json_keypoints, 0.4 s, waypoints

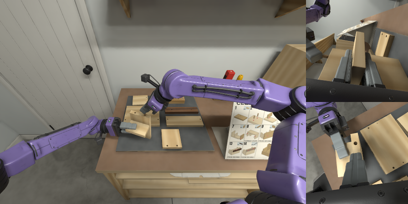R 492 -81 228, 35 47 -81, 82 -57 1, 0. L 478 -26 131, -36 -93 1, 1 -1 -100, 22. Base. Head -15 43. Camera 128 -22 617, 71 -20 -68, -27 -96 0
{"right": {"points": [449.9, -138.3, 325.1, 483.4, -75.7, 227.9, 499.8, -87.2, 228.2]}, "left": {"points": [520.8, 85.9, 129.7, 477.9, -26.3, 109.7, 477.4, -25.8, 151.3]}, "base": [0.0, 0.0, 0.000], "head": [-0.270, 0.750]}

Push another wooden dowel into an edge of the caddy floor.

{"right": {"points": [451.7, -137.3, 302.5, 483.3, -75.6, 204.0, 499.8, -87.2, 204.1]}, "left": {"points": [522.1, 85.0, 130.9, 478.6, -26.7, 120.4, 478.5, -26.8, 140.4]}, "base": [-0.1, 0.0, 0.000], "head": [-0.266, 0.752]}
